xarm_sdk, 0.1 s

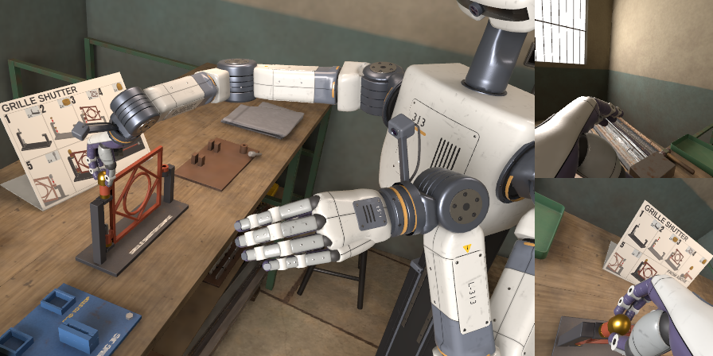R 640 -410 238, 0 1 -100, 28 -96 -1, 21, tips 16 28 125, 24 64 125, 6 63 125, -10 43 56, -22 41 51. L 553 129 470, 57 -58 -58, -82 -38 -42, 96, tips 15 12 123, 21 -106 124, 4 -106 125, -13 -107 122, -28 -104 102. Camera 818 504 811, -48 -72 -51, -87 48 14
right.set_servo_cartesian([639.9, -409.8, 237.5, -179.6, -0.1, 16.2])
right.set_gripper_position(183)
right.move_thumb(15.5, 27.7, 124.7)
right.move_index(24.0, 63.6, 125.0)
right.move_middle(5.9, 63.0, 124.9)
right.move_ring(-10.1, 42.6, 56.0)
right.move_little(-21.8, 41.5, 50.9)
left.set_servo_cartesian([552.5, 128.7, 470.3, -144.0, -43.9, -91.9])
left.set_gripper_position(850)
left.move_thumb(15.0, 12.0, 123.1)
left.move_index(21.1, -105.6, 124.2)
left.move_middle(4.0, -106.2, 125.3)
left.move_ring(-12.6, -106.9, 121.5)
left.move_little(-28.2, -104.4, 102.2)

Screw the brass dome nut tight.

right.set_servo_cartesian([639.7, -411.4, 238.0, -179.9, 0.3, -8.5])
right.set_gripper_position(53)
right.move_thumb(16.0, 32.7, 123.7)
right.move_index(23.5, 62.1, 124.5)
right.move_middle(6.4, 62.0, 124.4)
right.move_ring(-10.2, 42.7, 55.8)
right.move_little(-21.4, 41.5, 50.9)
left.set_servo_cartesian([552.3, 127.3, 470.5, -143.9, -43.9, -92.0])
